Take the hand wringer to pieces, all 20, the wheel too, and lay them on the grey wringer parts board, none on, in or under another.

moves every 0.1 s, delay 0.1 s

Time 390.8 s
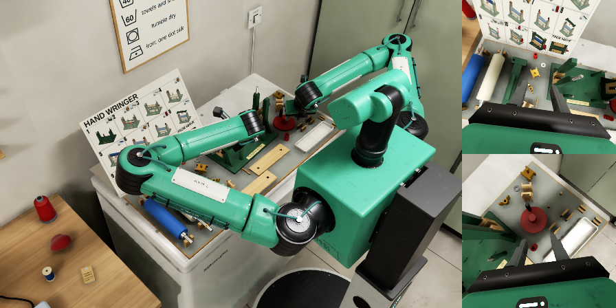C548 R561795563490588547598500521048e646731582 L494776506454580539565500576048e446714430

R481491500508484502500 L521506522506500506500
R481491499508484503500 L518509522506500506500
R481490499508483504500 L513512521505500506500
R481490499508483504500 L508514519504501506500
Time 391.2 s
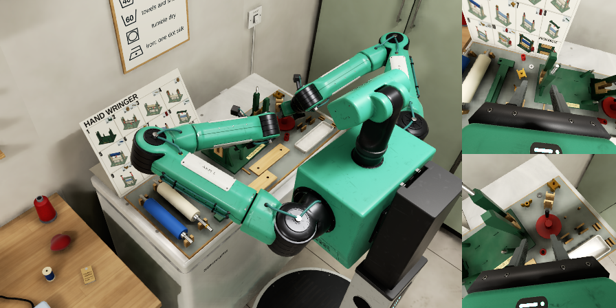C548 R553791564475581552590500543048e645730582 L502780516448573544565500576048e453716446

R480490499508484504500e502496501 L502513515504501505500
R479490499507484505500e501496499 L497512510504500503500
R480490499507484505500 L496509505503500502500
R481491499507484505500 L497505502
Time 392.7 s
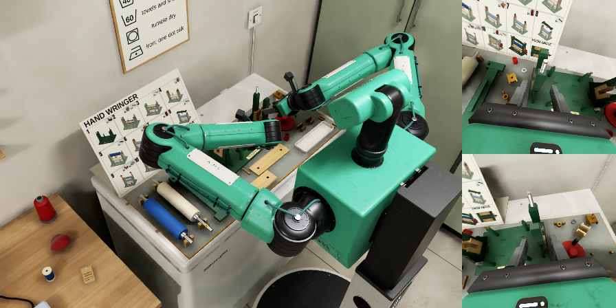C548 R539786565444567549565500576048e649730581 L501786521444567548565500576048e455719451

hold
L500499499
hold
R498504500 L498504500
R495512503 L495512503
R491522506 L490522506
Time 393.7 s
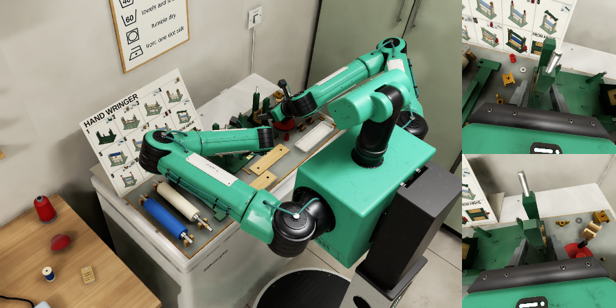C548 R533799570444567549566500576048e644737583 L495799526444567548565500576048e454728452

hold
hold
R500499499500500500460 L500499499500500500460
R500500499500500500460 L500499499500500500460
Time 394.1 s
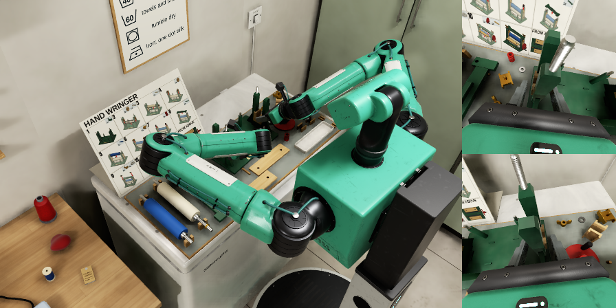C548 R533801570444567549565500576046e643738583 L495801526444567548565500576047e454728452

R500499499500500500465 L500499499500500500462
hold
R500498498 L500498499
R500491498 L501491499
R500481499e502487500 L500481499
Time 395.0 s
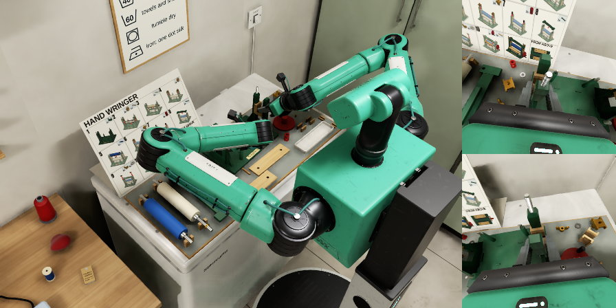C548 R533785570444567548565500576028e646727582 L495785526444567548565500576028e454716448

R500446499e506475496 L500446498
R500450498e504477496 L500450498
R500463498e503483497 L500463498
R500475499 L500476499
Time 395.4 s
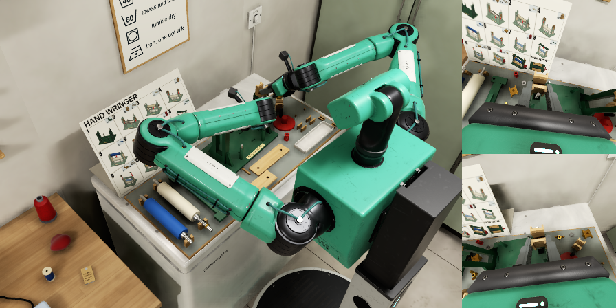C548 R533763570444567548565500576028e649718580 L495763526444567548565500576028e454705443

R499488500 L500489500
hold
L500499499
hold
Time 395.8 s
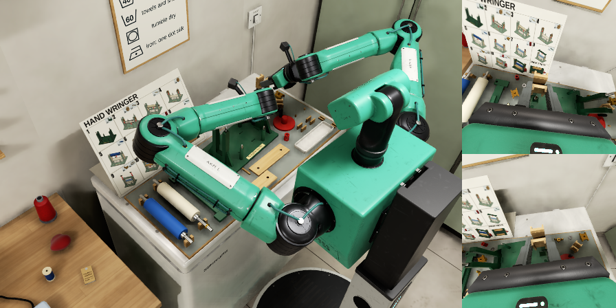C548 R533759570444567548565500576028e649716579 L495759526444567548565500576028e455704443

hold
R501499498
R504500496 L502498495
R511502493 L506495490
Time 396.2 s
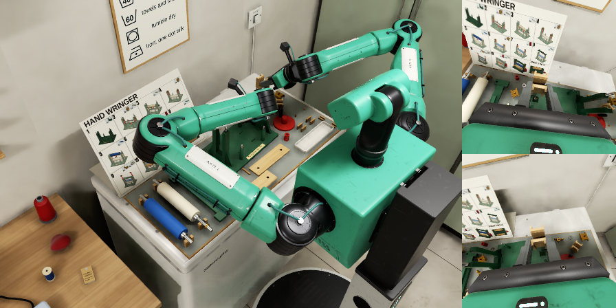C548 R533759570444567548565500576028e649716579 L495759526444567548565500576028e455704442

R521508494500499500500 L514494480501501500500
R530517500500498500500 L521497470
R534526509 L524506465500502501500
R533531518500499500500 L523519468
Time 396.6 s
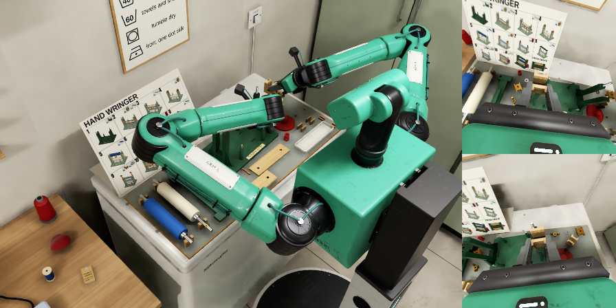C548 R544766570443567547564500577028e662723577 L502759515445567550567499575028e455702442

R530534524500498500500 L519533473499502500500
R527534526500498500500 L514541480
R526534527 L510546484500501499500
R525533527500499500500 L508547487500502500500
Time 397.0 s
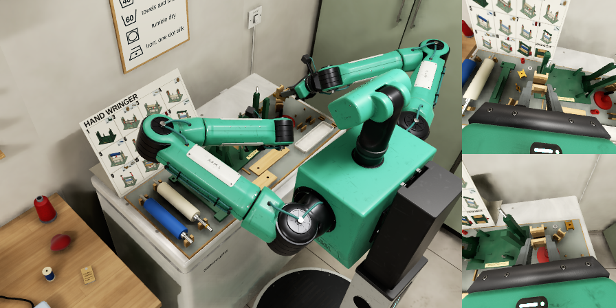C548 R556781581442567546562500578028e679732571 L509775506446567551568500573028e456710448

R525533527500498500500 L507547488500502500500
R525533526500498500500 L507547489500502500500
R524535525501498500500 L507547490
R522538523 L506547491500502500500
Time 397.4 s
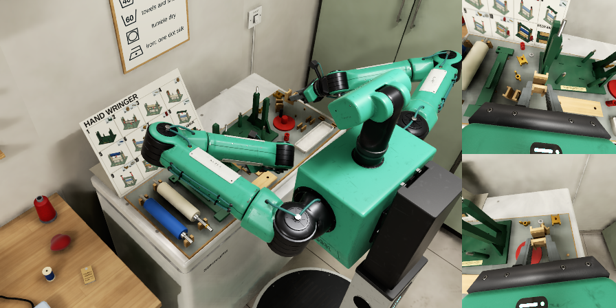C548 R567796593440567544560500580028e690737564 L512795502447567552570500571028e457724456

R517538518500499500500 L504543493
R511534510500499500500e498503502 L502536496
R504525503e494501504 L501525498500501499500
R501514500e494500505 L500514498
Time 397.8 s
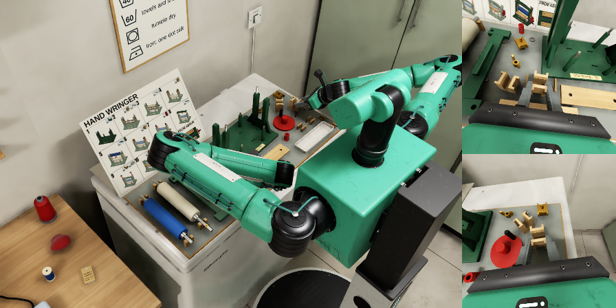C548 R572810598439567543558500581028e691739563 L513811501448567553571500570028e458735459

R500507498500500499515e496501503 L500505498500500500514
R500501498500500500510e498500502 L500502498500500500510
L500500499500500500500
R500498499500500500500
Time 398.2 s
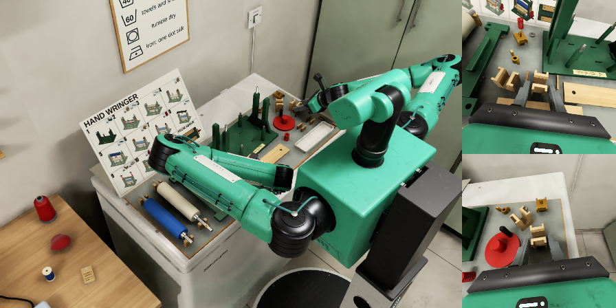C548 R572812598440567543559500581038e690739564 L513812501448567553572500570038e458736459

L500499499
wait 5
R499498498
hold
hold
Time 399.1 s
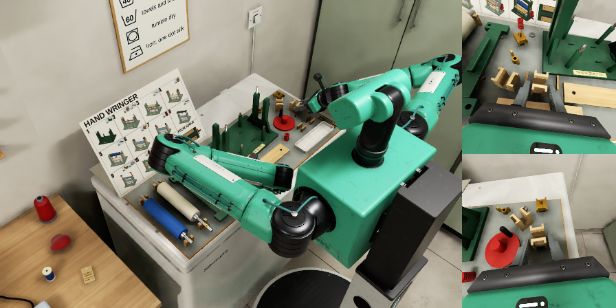C548 R572812598440567543558500581038e690739564 L513812501448567553572500570038e458736459

hold
R500490499 L500490499
R501479499500500499500 L500480498499500499500
R502470499496500494500 L501471497495500495500
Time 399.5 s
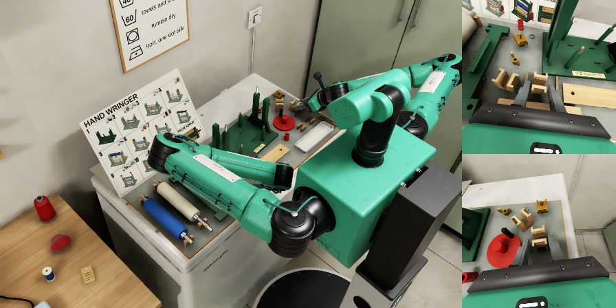C548 R572808598440568543558500581038e691738563 L513809501449568553572500570038e458733458

R502466498492500489522 L502466496491500490522
R501463496490500486500 L502464497488500488500
R502463496489500484500 L502464496487500487500
R503463496489500484500 L503464496487500487500
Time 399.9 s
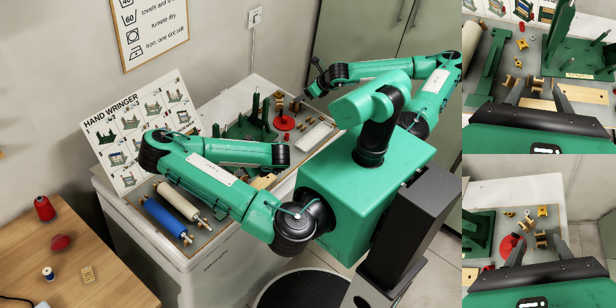C548 R573794597454582533559500581060e689734565 L514794500460582540571500570060e452721448

R503464496489500485500 L503465496487500487500
R503472496492500488500 L503472497490500490500
R502480497494500492500 L502480497494500493500
R501489498497500495500 L501490498497500496500
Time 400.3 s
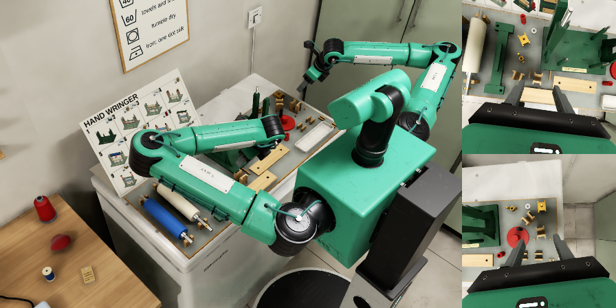C548 R574782596469592522558501581060e683729568 L515782499473592528571500570060e450714440

R500495499499500498500
hold
R500499499
hold
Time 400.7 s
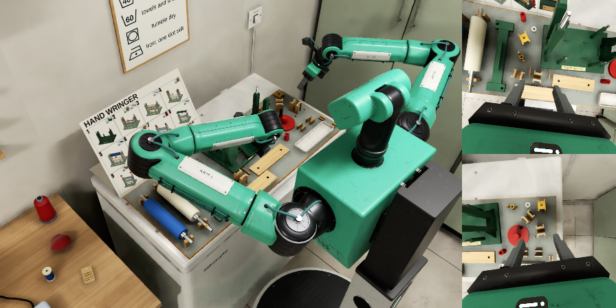C548 R574781596470593521558501581060e682728569 L515782499475593527571499570060e450714439

hold
hold
hold
hold
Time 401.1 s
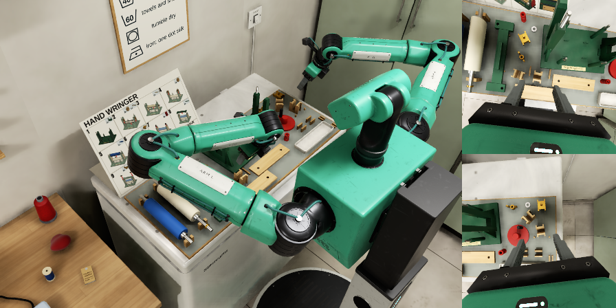C548 R574782596470593521558500581060e682728569 L515782499475593527571499570060e450714439

hold
hold
hold
hold
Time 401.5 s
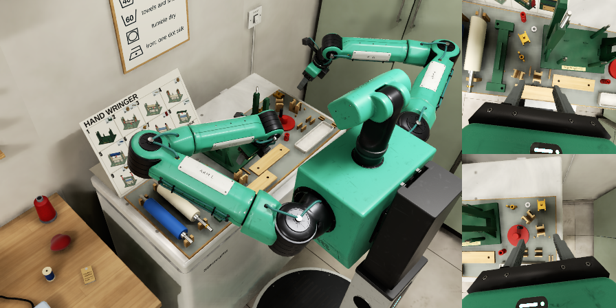C548 R574782596470593521558500581060e682728569 L515782499475593527571499570060e450714439

done
